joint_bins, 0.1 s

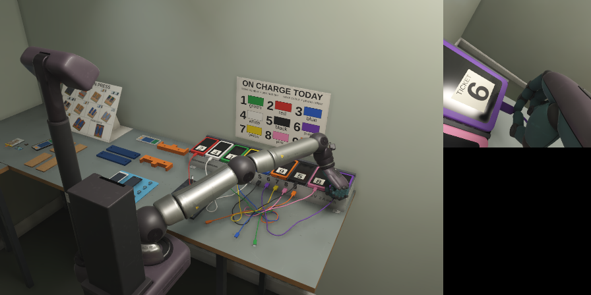R joints 30 75 2 14 -36 85 67, 633 -438 891, -13 7 -99, -13 -99 -6, 0, tips 15 39 106, 19 52 108, 7 44 66, -10 42 58, -22 41 53. Torso joints 594. Base. Camera -622 -645 1802, 76 43 -49, 49 -87 0

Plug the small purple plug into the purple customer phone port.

128 128 128 128 128 128 128 13 129 126 128 128 130 128 128 128 128 128 128 129 128 128 129 128 128 128 128
